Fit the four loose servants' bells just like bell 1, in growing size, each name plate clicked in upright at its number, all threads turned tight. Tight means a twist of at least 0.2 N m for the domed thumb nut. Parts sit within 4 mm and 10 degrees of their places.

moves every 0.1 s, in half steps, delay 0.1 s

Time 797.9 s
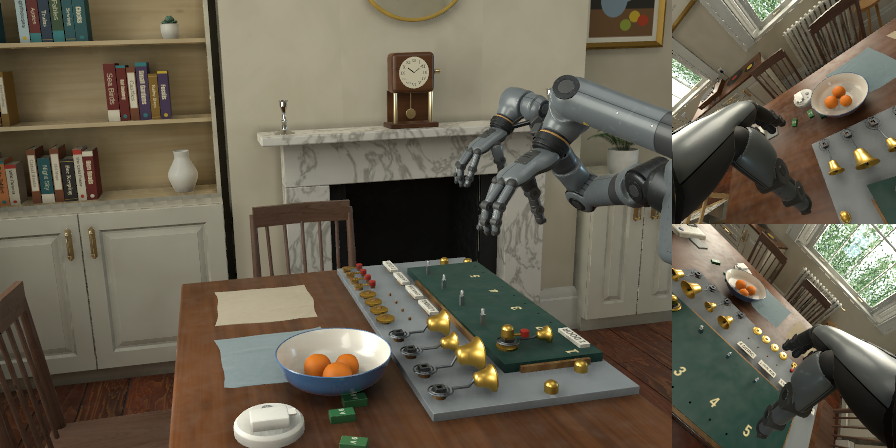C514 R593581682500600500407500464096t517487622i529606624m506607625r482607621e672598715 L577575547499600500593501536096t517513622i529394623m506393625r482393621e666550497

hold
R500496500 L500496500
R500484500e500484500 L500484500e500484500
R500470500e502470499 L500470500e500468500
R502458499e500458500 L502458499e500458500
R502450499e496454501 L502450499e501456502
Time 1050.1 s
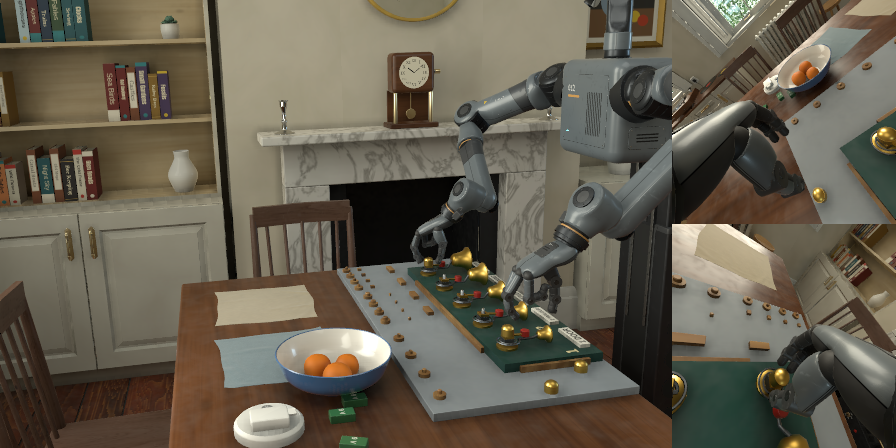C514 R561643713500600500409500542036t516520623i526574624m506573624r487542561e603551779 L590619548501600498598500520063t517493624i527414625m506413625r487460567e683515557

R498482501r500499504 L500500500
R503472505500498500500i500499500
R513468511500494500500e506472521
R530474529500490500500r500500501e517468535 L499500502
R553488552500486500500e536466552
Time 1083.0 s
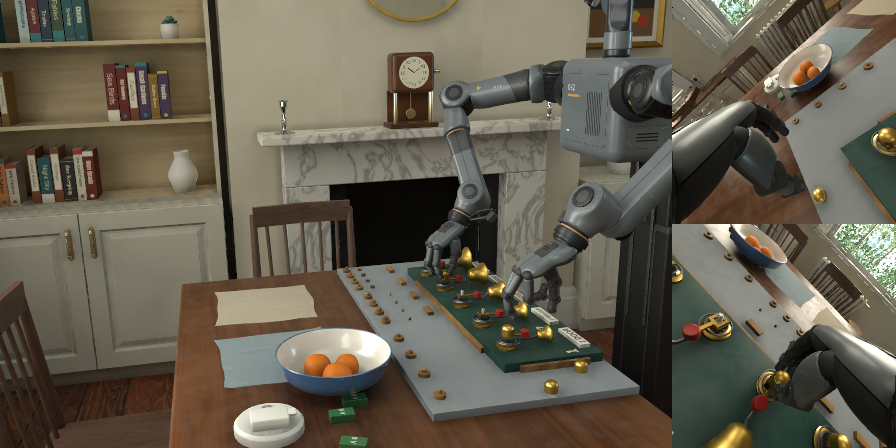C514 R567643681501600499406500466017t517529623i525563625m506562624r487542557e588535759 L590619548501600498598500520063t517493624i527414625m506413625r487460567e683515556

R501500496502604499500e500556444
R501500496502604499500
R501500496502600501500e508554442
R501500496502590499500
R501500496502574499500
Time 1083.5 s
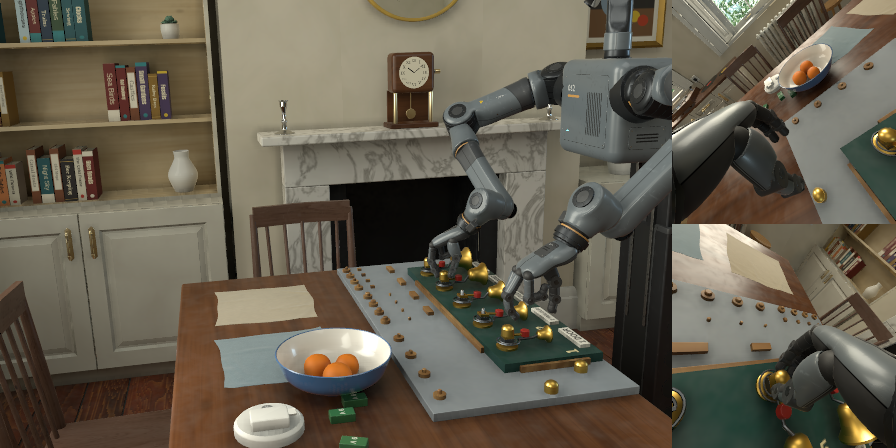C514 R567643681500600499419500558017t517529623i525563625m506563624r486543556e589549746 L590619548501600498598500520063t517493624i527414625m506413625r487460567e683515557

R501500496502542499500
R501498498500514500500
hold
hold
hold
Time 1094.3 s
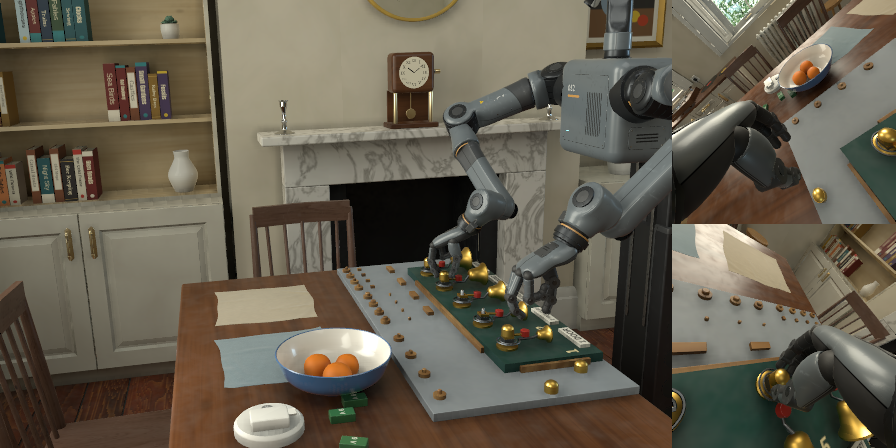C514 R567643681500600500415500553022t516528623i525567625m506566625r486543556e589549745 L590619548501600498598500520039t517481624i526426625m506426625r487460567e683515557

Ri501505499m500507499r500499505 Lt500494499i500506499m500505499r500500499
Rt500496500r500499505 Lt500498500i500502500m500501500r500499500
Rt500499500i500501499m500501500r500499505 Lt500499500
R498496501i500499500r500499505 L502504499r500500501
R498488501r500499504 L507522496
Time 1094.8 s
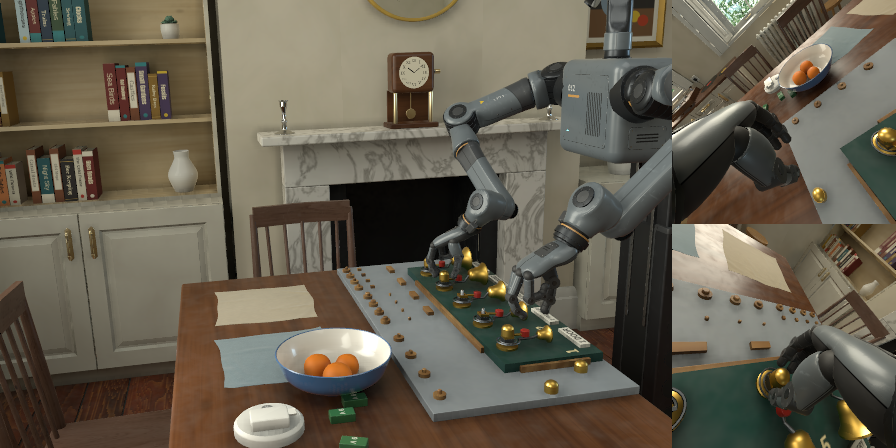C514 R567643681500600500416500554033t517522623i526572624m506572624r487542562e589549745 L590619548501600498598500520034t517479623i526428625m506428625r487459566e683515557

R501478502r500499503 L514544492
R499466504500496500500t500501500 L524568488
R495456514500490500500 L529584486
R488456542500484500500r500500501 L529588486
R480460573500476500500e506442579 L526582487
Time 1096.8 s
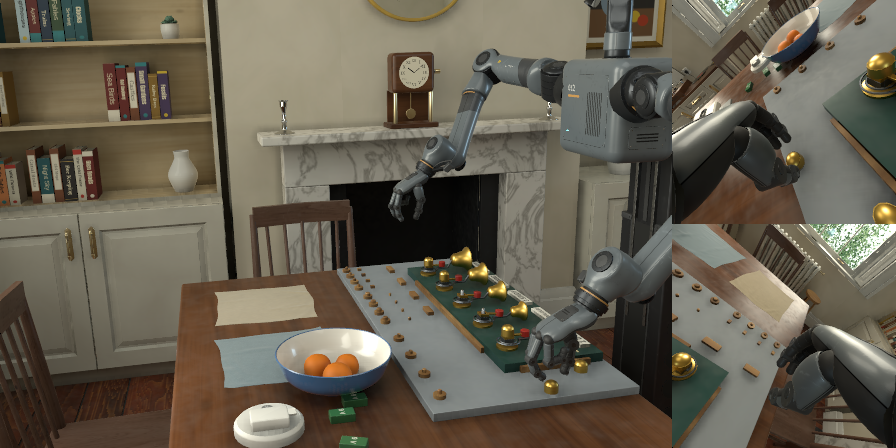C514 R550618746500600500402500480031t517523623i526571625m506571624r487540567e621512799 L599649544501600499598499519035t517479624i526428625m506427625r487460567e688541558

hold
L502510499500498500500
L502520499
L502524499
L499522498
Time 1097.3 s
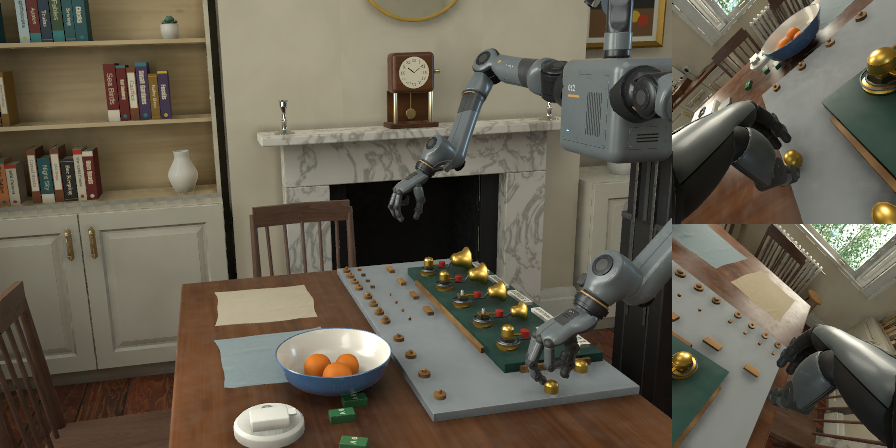C514 R550618746501600500402501480031t517523623i526571625m506571624r487540567e621512799 L599651544501600499598499520035t517479624i526428625m506427625r487460567e688543558

L499518498
L500512500
L500506500
hold
hold
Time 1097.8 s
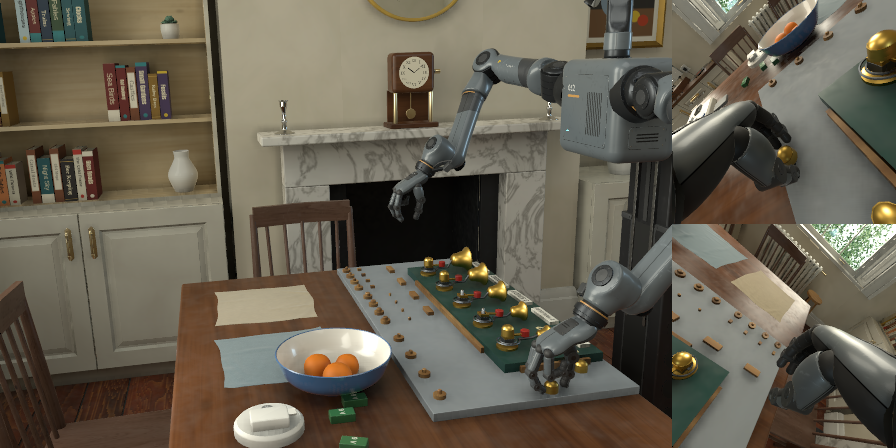C514 R550618746501600500402501480031t517523623i526571625m506571624r487540567e621512799 L599655544501600499598499520035t517479624i526428625m506427625r487460567e687547559

Lt500497500i500504500m500503500
Lt500495500i499506500m500505500
Li499506500m500505500
Lt500496500i499506500m500506500
Lt500496500i499506500m500506500
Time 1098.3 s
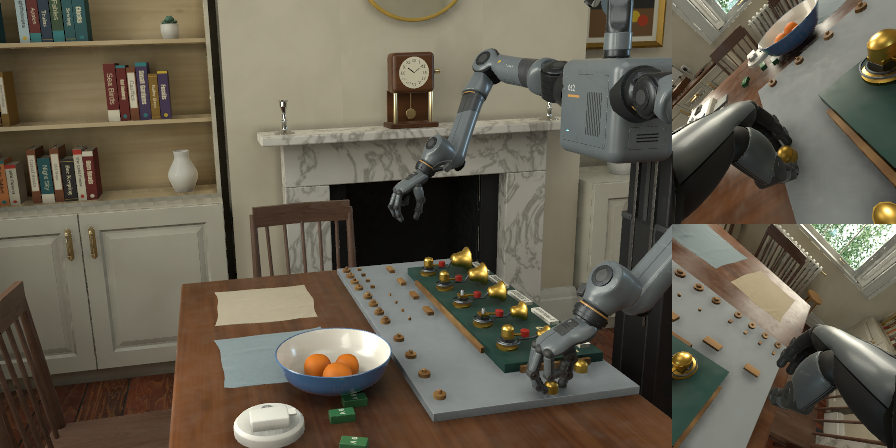C514 R550618746501600500402501480031t517523623i526571625m506571624r487540567e621512799 L599655544501600499598499520025t517474624i525434625m506432625r487460567e687548559

Lt500496500i500504500m500506500
Lt500500499m500501500
Lt501492498i500505498m500503498r500500499
Lt501484495i499509497m500506496r500500497
Lt502478494i499511497m500509496
L500496500i499510497r500500497
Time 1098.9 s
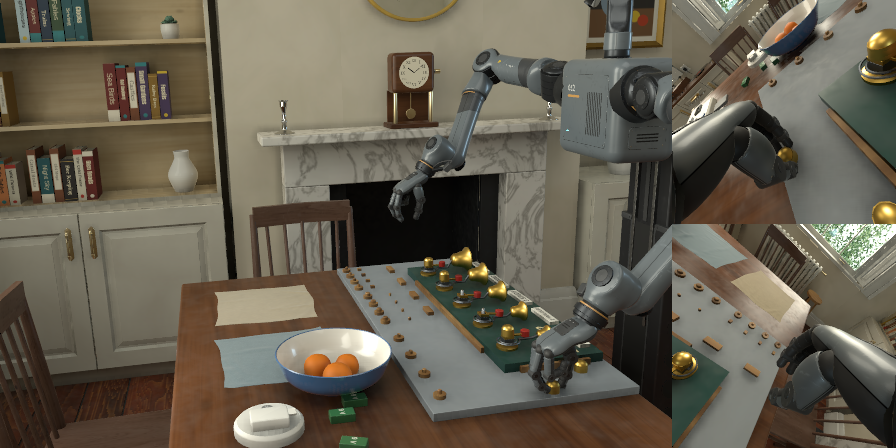C514 R550618746501600500402501480031t517523623i526571625m506571624r487540567e621512799 L599655544501600499598499520019t517473623i525438625m506436624r487460566e687548559

L501486502498496501500i499511496m500509497r500500497
L499472504498492501500r500500497
L497452513500484500500r500500497e503452489
L493436529500474500500
L486438557500468500500t503480494r500500497
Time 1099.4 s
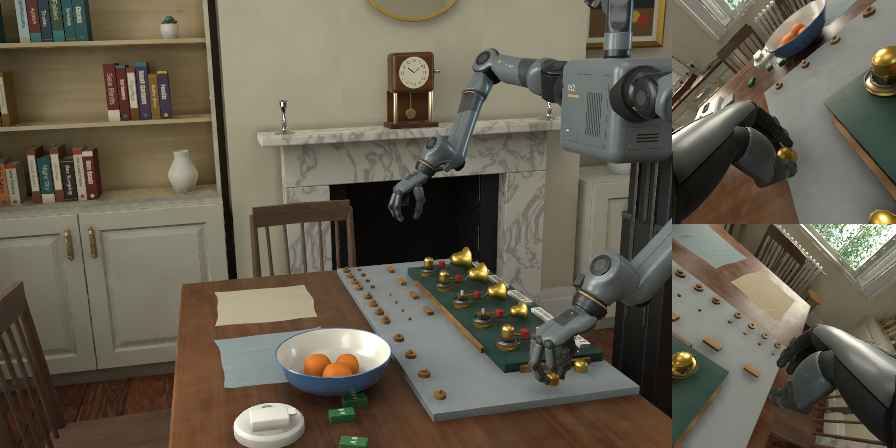C514 R550618745501600500402501480031t517523623i526571625m506571624r487540567e621512799 L599649545501600498596500527018t516472623i525438625m506436624r487460561e689542558

L480448582502468499500
L477462593500466500500
L476476597500464500500r500499499
R500500500 L474486600500464500500e474564511
L476492599499462498500e466582519
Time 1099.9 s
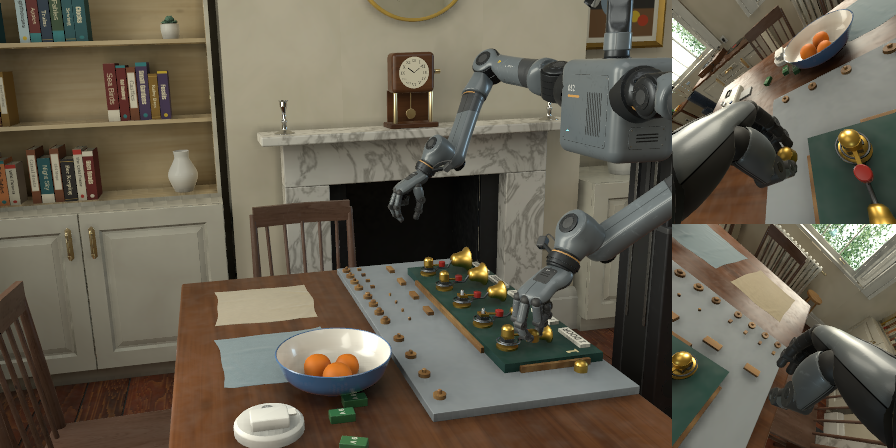C514 R550618746501600500402501480031t517523623i526571625m506571624r487540567e621512799 L593637566500600498583501556018t516472623i525438625m506436624r487459558e687540557

L474494600500462500500r500499499e458594530
L475496602500462500500e449598540
L475496602500462500500e441596553
L476498599499464498500e436590562
L476502597499466498500e433580569
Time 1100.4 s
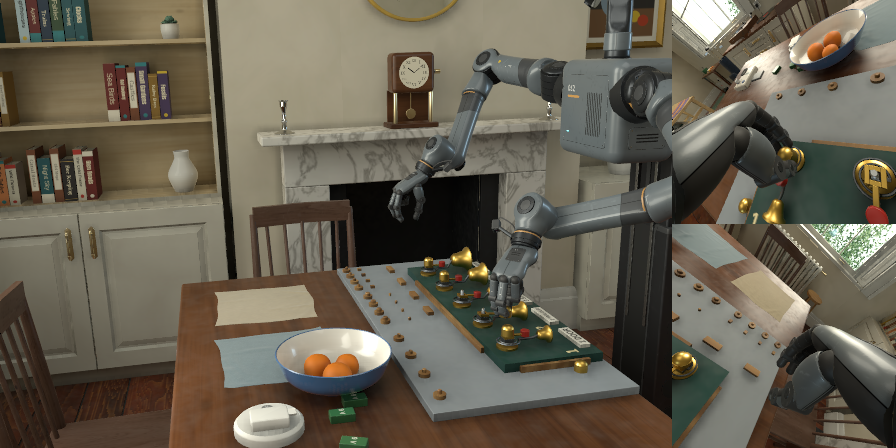C514 R550618746501600500402501480031t517523623i526571625m506571624r487540567e621512799 L586635594500600499558501582018t516472623i525438625m506436624r487458557e674565566

L476506591500468500500e437568574
L483512571500468500500e450552569
L491516546500472500500
L495510522500484500500
hold
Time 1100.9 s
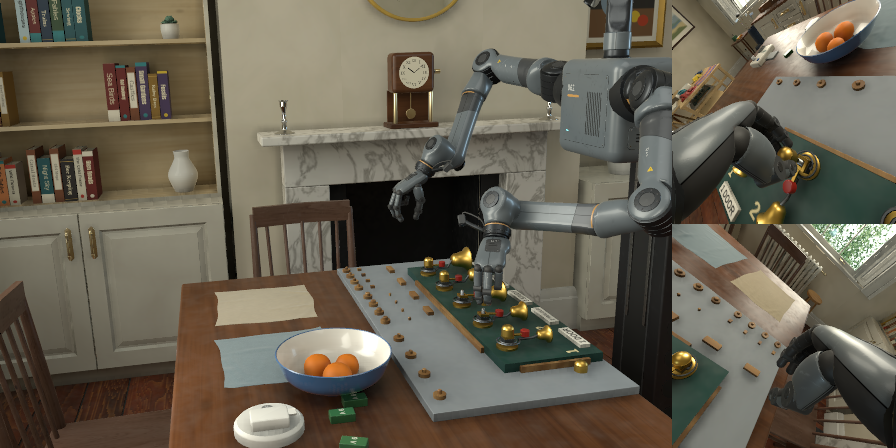C514 R550619746501600500402501480031t517523623i526571625m506571624r487540567e621512799 L581637616500600498531501595018t516472623i525438625m506436624r487458557e660582585

hold
hold
hold
hold
L498506499t504480494r500499500
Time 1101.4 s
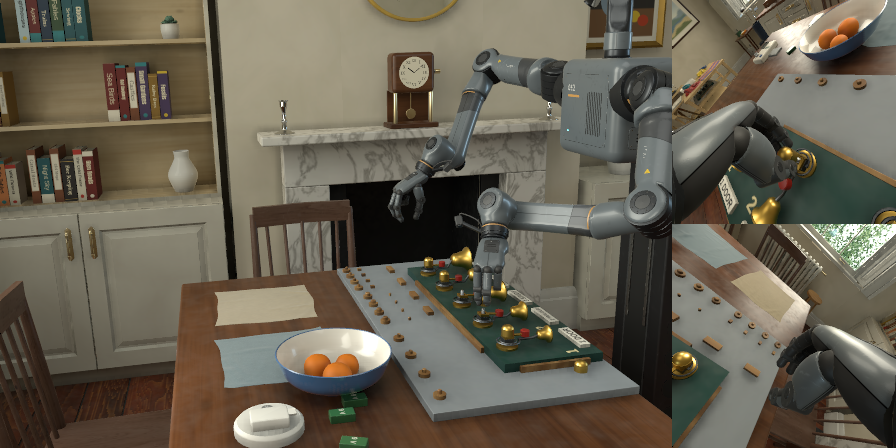C514 R550618746501600500402501480031t517523623i526571625m506571624r487540567e621512799 L581638616500600498529501596018t516472623i525438625m506436624r487458557e659582586

L497512497
L498514499
L500514500
L501514502
L500510500
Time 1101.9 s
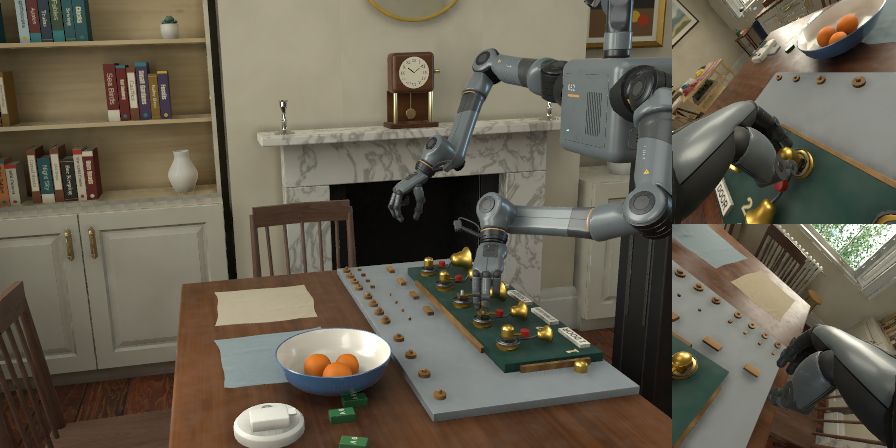C514 R550618746501600500402501480031t517523623i526571625m506571624r487540567e621512799 L580641616501600498529501596018t517472623i525438625m506437624r486457557e659583586

L500506500
hold
L500500500
hold
L500500500500504500500t503477492i499512496m500510496
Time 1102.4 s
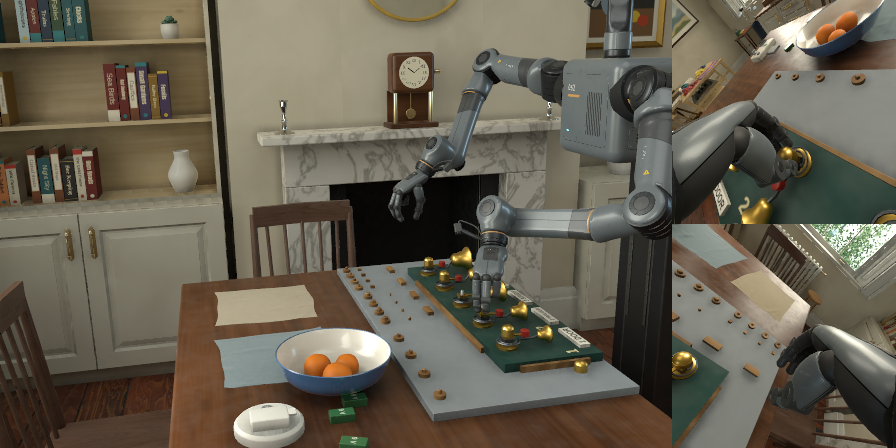C514 R550618746501600500402501480031t517523623i526571625m506571624r487540567e621512799 L580642616500600498529501596018t517472623i525438625m506437624r486457557e659583587

L500500500500526500500t503475492i499513496
L499500502500552500500t503475491
L499500502500578500500m500511495e520448433
L501500502500596500500
L501500502500602500500
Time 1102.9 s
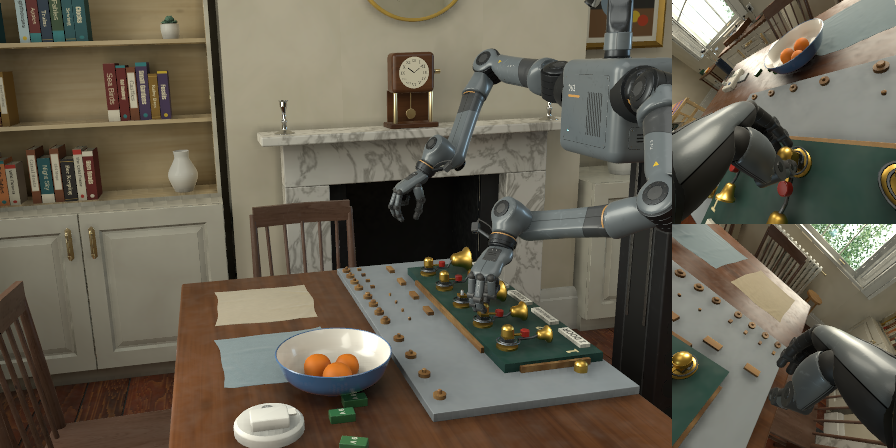C514 R550618746501600500402501480031t517523623i526571625m506571624r487540567e621512799 L580642616501600498569501573018t517471623i525438625m506437624r486457557e662577578

L501500502502602499500e519416437
L501500504502602499500
L503500503502602499500
L503500503502604499500
L503500503502600499500e453414479
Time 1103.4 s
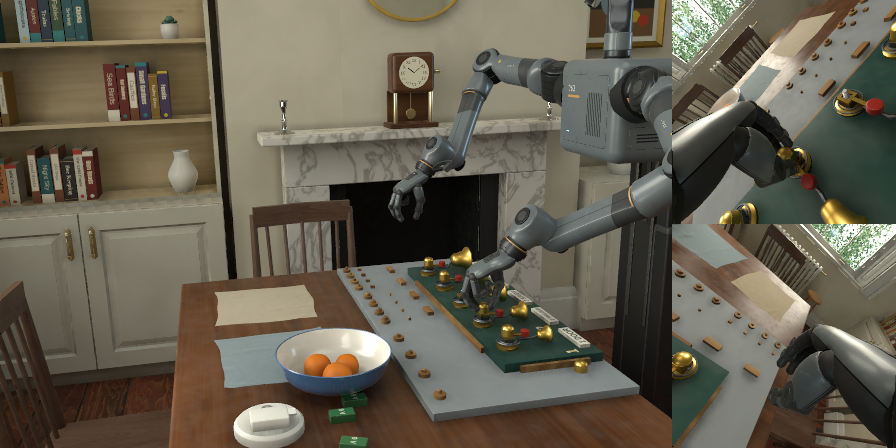C514 R550618745501600500402501480031t517523623i526571625m506571624r487540567e621512799 L581643616501600497599499484018t517471623i525437625m506436624r486457557e666555562

L503498503502580499500
L503498503502560499500
L503498505502550499500
L504500507502548499500
L504500507500550500500
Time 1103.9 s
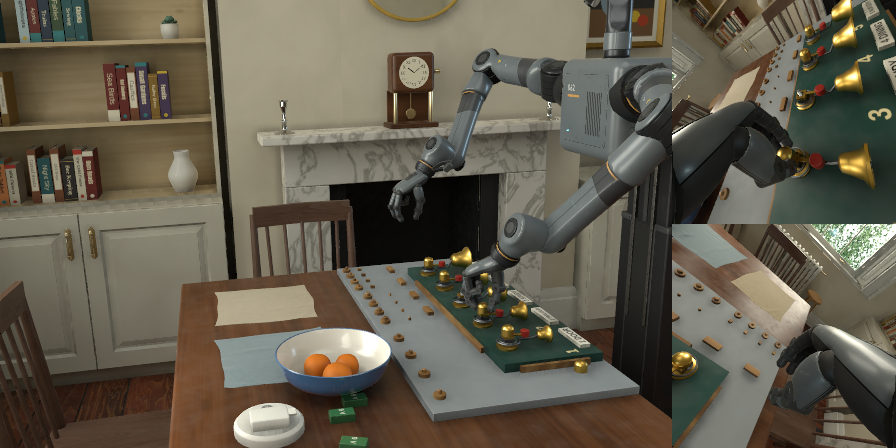C514 R550618745501600500402501480031t517523623i526571625m506571624r487540567e621512799 L581643616500600498568499427018t517471623i525438625m506436624r486457557e651535560

L502498506500550500500
L503498503499550498500e416446551
L503498503499552498500
L503498503500568500500e440486549
L502498501500588500500e450510544
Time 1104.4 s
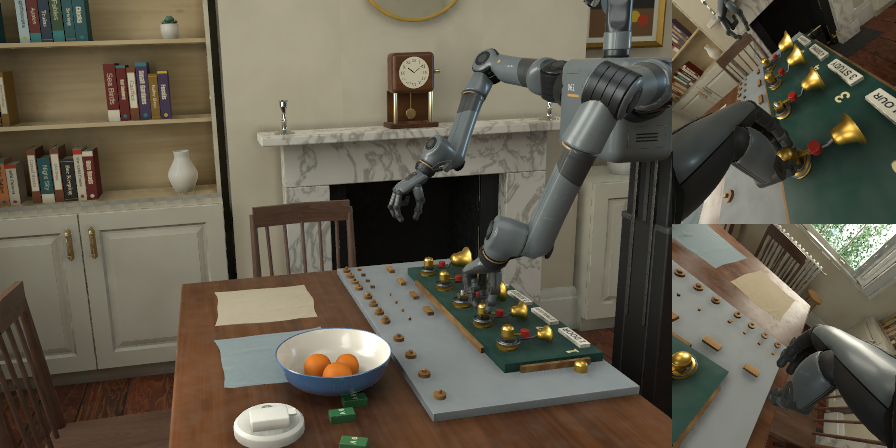C514 R550618746501600500402501480031t517523623i526571625m506571624r487540567e621512799 L581642615499600498526499403018t517472623i525438625m506437624r486457557e629520571

Re500502500 L502498501499600498500e459530540
L502498501498604499500e466544536
L504498499498604499500e474546534
L504498499499602498500e476548535
L501498498499602498500e475544540
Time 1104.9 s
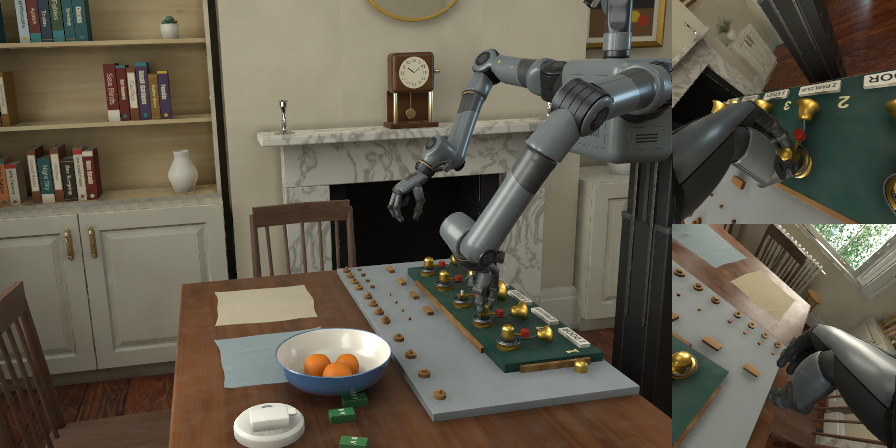C514 R549619746501600500402501481031t517523623i526571625m506571624r487540567e621512799 L580642615498600499436498423018t517471623i525438625m506437624r486457557e618528582

L501496498500602500500e474528542
R501498498 L501498498498592501500
L501498498498580501500
L501496498498552499500
L501496498499520498500
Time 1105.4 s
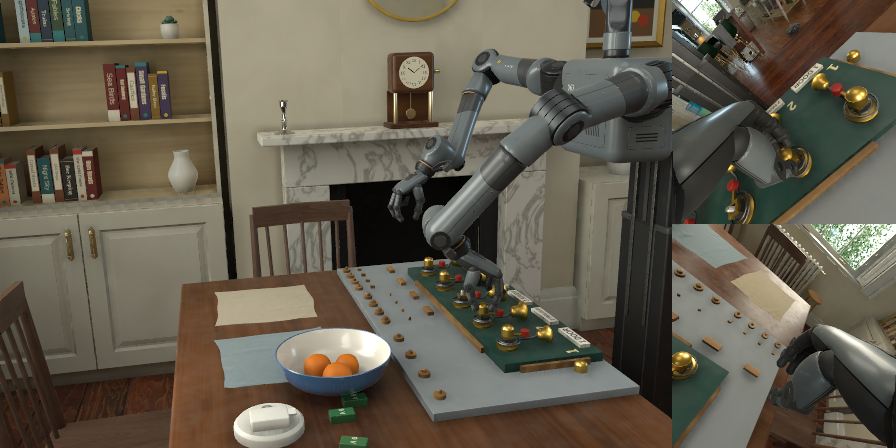C514 R549619746501600500402501480031t517523623i526571625m506571624r487540567e621512799 L580642615498600500400498497018t517472623i525438625m506437624r486457557e611534593

hold
hold
R502498501 Lt504477492m500509496
L504496499500492500500t502489497i500505498m500504498
L504494499500474500500t500501500i500499500m500499500
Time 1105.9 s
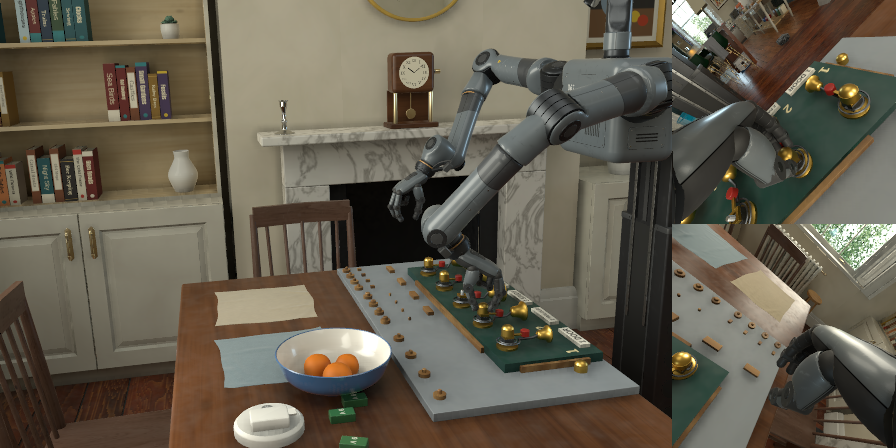C514 R549618746501600500402501480031t517523623i526571625m506571624r487540567e621512799 L580642615499600500400499502018t517472623i525438625m506437624r486457557e610533595

L504492499500452500500t500501500
L504492501500424500500t500501500i500498500m500498500
L505496503501404502500t501501500i500497500m500498500
L502498501500396500500t500503500i500496500m500496500
L501498502502392499500t500505500i501493500m500495500r500502504
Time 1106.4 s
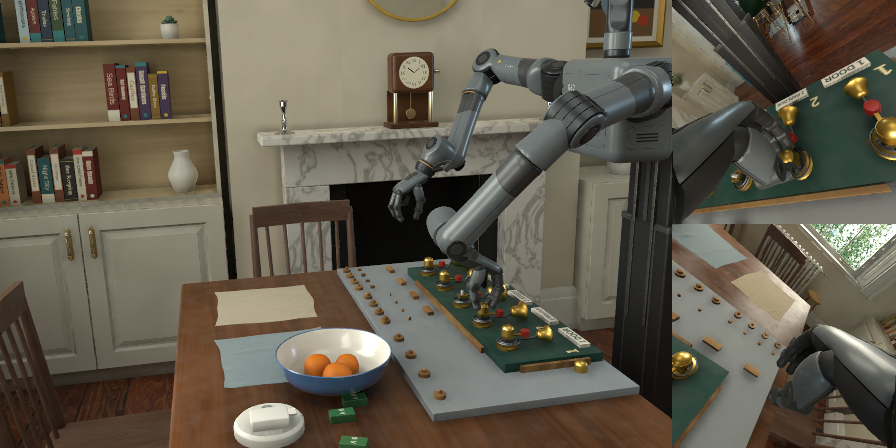C514 R550618746501600500402501480031t517523623i526571625m506571624r487540567e621512799 L581641615498600498418498443024t517475624i525435625m506434624r486457557e616534586

L499500504502392501500t500503500r500501505
R500500500 L499498502501392502500t500501500i500497500r500501505e564484438
L499498502502392499500t500499500r500501505
L499498502502392499500r500501505
L498498501502392501500r500501504
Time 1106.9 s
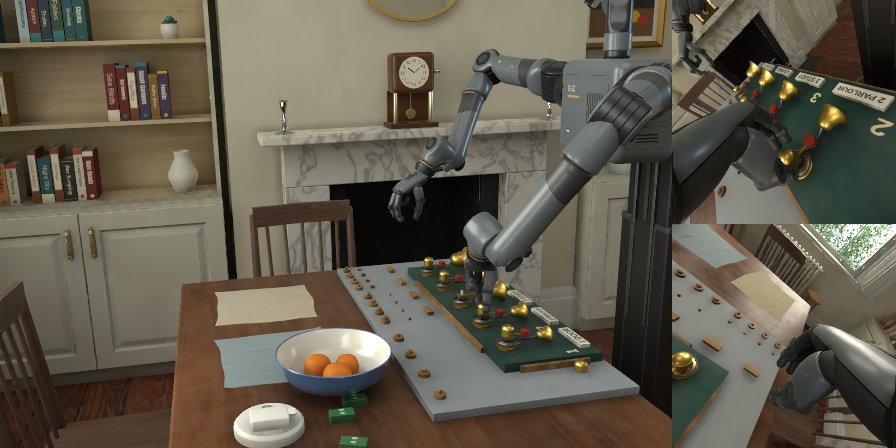C514 R550618746501600500402501480031t517523623i526571625m506571624r487540567e621512799 L581642616499600498502498400032t517478624i526430625m506430624r487459564e632532569

L499498498501392502500
L499498498500392500500
L498498499502394499500
L499498498500394500500
L501498498500392500500
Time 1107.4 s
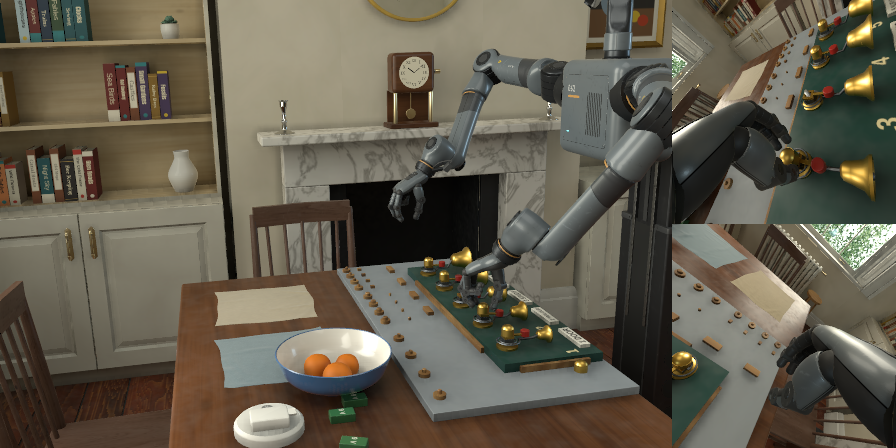C514 R550618746501600500402501480031t517523623i526571625m506571624r487540567e621512799 L580641616500600498584499446032t517477624i526430625m506429624r487460566e649532561

L501500498501392502500e512546505
L501500498500392500500
L500500500500392500500
L502502499498392501500e467566533
L501502498498394499500
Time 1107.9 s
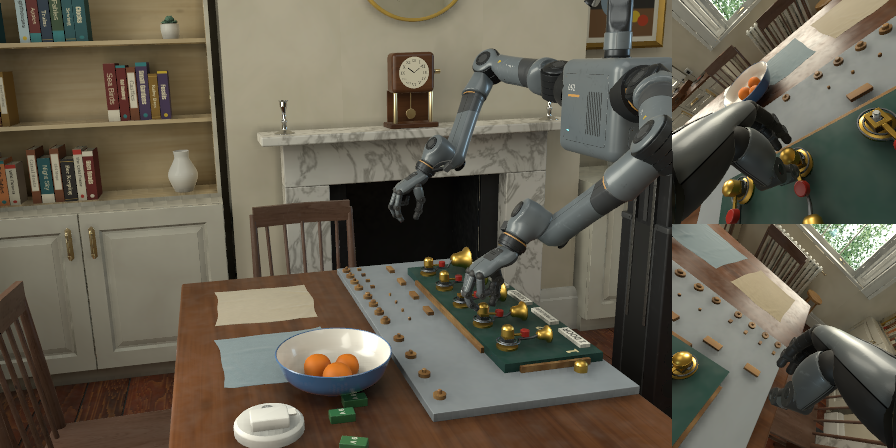C514 R550618746501600500402501480031t517523623i526571625m506571624r487540567e621512799 L580641616500600499591501541032t517477624i526430625m506429624r487460566e651545563

L501504498499396498500e461564547
L504506499499406498500
L504506499498422499500
L504504499498454499500
hold
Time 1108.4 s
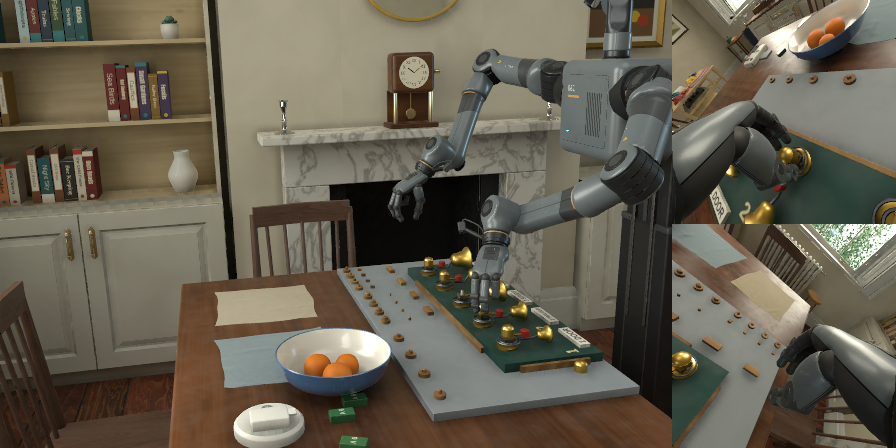C514 R550618746501600500402501480031t517523623i526571625m506571624r487540567e621512799 L580642616500600499532501595032t517477624i526430625m506429624r487460566e642561574

hold
hold
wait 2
Lt500495500i499506500m500505500
hold
L502500499500502500500t500495500i499506500m500505500
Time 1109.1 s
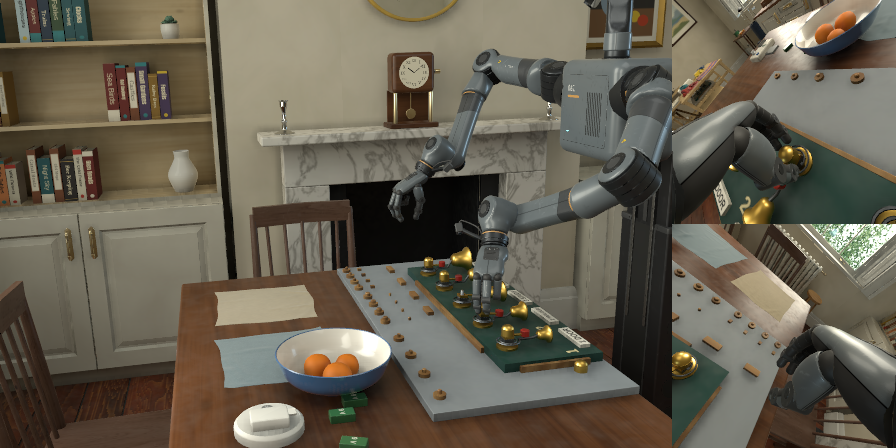C514 R550618746501600500402501480031t517523623i526571625m506571624r487540567e621512799 L581642616501600498530501595030t517477624i526431625m506430624r487460566e642563575

Lt500496500i500501500m500505500
L502500499500506500500t500501500m500505500
L502500499500512500500t500500499i500503499m500501500
L500500500500534500500t501490498i499508498m500503498r500500499e506476482
L500500500500558500500t502482495i499511497m500507496r500500497
